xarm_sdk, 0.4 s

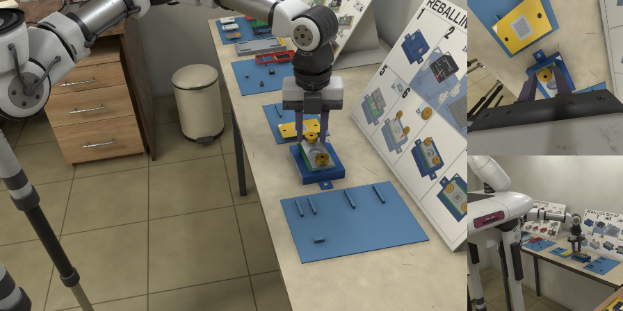R 762 -82 53, 0 0 -100, 92 -39 0, 34. Base. Camera 459 -745 574, 16 77 -61, 96 -27 -9
arm.set_servo_cartesian([762.3, -81.6, 52.8, -180.0, 0.3, 67.1])
arm.set_gripper_position(264)
base.move(0.0, 0.0, 0.0)

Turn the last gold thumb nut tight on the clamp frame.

arm.set_servo_cartesian([762.3, -81.6, 52.8, -180.0, 0.3, 84.6])
arm.set_gripper_position(110)
base.move(0.1, 0.0, 0.0)
